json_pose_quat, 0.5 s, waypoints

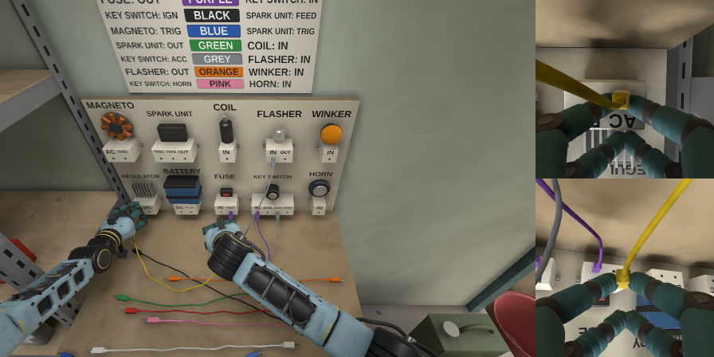R 566 129 939, 74 26 -62, -34 94 0, 6, tips 18 -12 130, 19 10 130, -19 6 130, -19 -4 130. L 680 419 896, 96 -1 -27, 1 100 0, 4, tips 18 7 128, 19 -13 131, -19 -4 131, -19 4 131. Base. Head 0 41. Camera 136 2 1500, 76 0 -66, 0 -100 0
{"right": {"position": [0.566, 0.129, 0.939], "rotation": [0.431, -0.154, 0.886, 0.073], "gripper": 0.006, "thumb": [0.018, -0.012, 0.130], "index": [0.019, 0.010, 0.130], "middle": [-0.019, 0.006, 0.130], "ring": [-0.019, -0.004, 0.130]}, "left": {"position": [0.680, 0.419, 0.896], "rotation": [0.604, 0.004, 0.797, -0.003], "gripper": 0.004, "thumb": [0.018, 0.007, 0.128], "index": [0.019, -0.013, 0.131], "middle": [-0.019, -0.004, 0.131], "ring": [-0.019, 0.004, 0.131]}, "base": [0.000, 0.000, 0.000], "head": [0.001, 0.714]}

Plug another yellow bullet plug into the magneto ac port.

{"right": {"position": [0.565, 0.129, 0.940], "gripper": 0.000, "thumb": [0.018, 0.003, 0.123], "index": [0.020, -0.015, 0.116], "middle": [-0.019, -0.018, 0.115], "ring": [-0.019, 0.021, 0.114]}, "left": {"position": [0.688, 0.418, 0.898], "rotation": [0.608, 0.002, 0.794, -0.003], "gripper": 0.000, "thumb": [0.019, -0.021, 0.109], "index": [0.019, 0.032, 0.092], "middle": [-0.019, 0.039, 0.088], "ring": [-0.019, -0.039, 0.089]}, "base": [0.000, 0.000, 0.001], "head": [0.003, 0.713]}
